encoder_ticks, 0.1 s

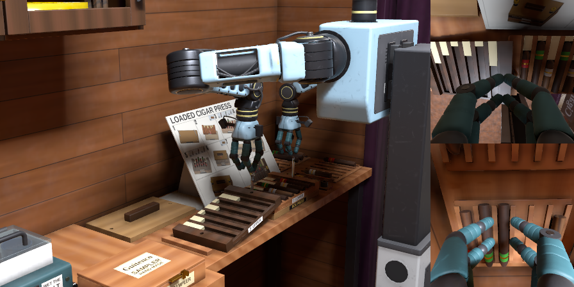R joints 72 57 -102 65 92 -61 -81, 504 -443 41, 0 0 -100, 1 100 0, 24, tips 19 -20 131, 19 20 131, -19 20 131, -19 -20 131. L joints 85 40 -106 127 -105 77 -2, 333 98 141, 0 1 -100, 0 -100 -1, 0, tips 19 9 130, 19 -5 130, -19 -6 130, -19 7 130. Torso joints 863. Base. Camera -542 1418 617, 58 -78 -25, -80 -60 -1
2867,2699,892,2787,3100,1349,1123,24,19,-20,131,19,20,131,-19,20,131,-19,-20,131,3019,2506,838,3490,854,2925,2031,0,19,9,130,19,-5,130,-19,-6,130,-19,7,130,863,0,0,2048

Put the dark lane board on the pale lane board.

2868,2700,892,2790,3098,1349,1126,24,19,-20,131,19,21,131,-19,20,131,-19,-21,131,3015,2665,815,3550,830,2876,1941,78,19,49,131,19,-51,131,-19,-52,131,-19,52,131,863,0,0,2048
